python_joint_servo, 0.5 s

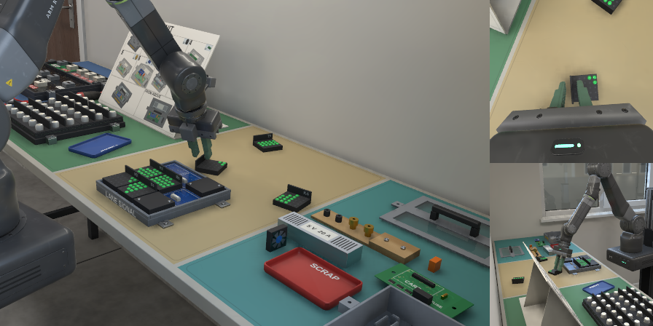R joints -1 46 95 24 17 -38, 597 -21 858, 41 13 -91, 30 -95 0, 22. Torso joints 470. Base. Camera -304 -827 1327, 74 56 -38, 62 -79 5
arm.servo_j([-0.022, 0.797, 1.653, 0.423, 0.290, -0.665])
arm.gripper.move(0.022)
torso.move(0.470)
base.move(0.000, 0.000, 0.000)

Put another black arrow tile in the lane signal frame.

arm.servo_j([-0.021, 0.815, 1.650, 0.445, 0.277, -0.689])
arm.gripper.move(0.000)
